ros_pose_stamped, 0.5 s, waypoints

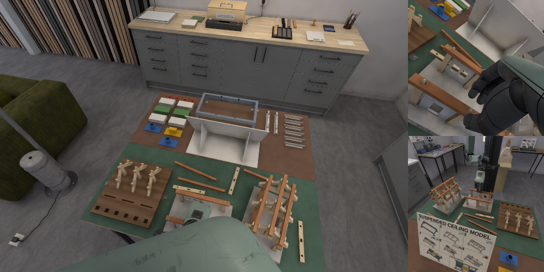R 98 316 133, 0 0 -100, 56 83 0, 29, tips 19 32 149, 31 81 150, 8 80 150, -13 48 79. Base. Head 72 50. Camera 54 73 948, 20 61 -76, 95 -31 0
pose: {position: {x: 0.0981, y: 0.3161, z: 0.1326}, orientation: {x: -0.293, y: -0.956, z: 0.002, w: 0.000}}
gripper: {position: 0.0294}
thumb: {thumb_x: 0.0194, thumb_y: 0.0319, thumb_z: 0.1488}
index: {index_x: 0.0311, index_y: 0.0805, index_z: 0.1503}
middle: {middle_x: 0.0080, middle_y: 0.0802, middle_z: 0.1500}
ring: {ring_x: -0.0134, ring_y: 0.0484, ring_z: 0.0792}
base: {forward: 0.0000, left: 0.0000, turn_left: 0.000}
head: {pan: 1.252, tilt: 0.869}

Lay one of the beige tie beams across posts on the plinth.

pose: {position: {x: 0.0981, y: 0.3159, z: 0.1347}, orientation: {x: -0.292, y: -0.956, z: 0.003, w: 0.000}}
gripper: {position: 0.0491}
thumb: {thumb_x: 0.0193, thumb_y: 0.0091, thumb_z: 0.1505}
index: {index_x: 0.0279, index_y: 0.1066, index_z: 0.1524}
middle: {middle_x: 0.0069, middle_y: 0.0603, middle_z: 0.1272}
base: {forward: 0.0001, left: 0.0000, turn_left: 0.000}
head: {pan: 1.249, tilt: 0.869}
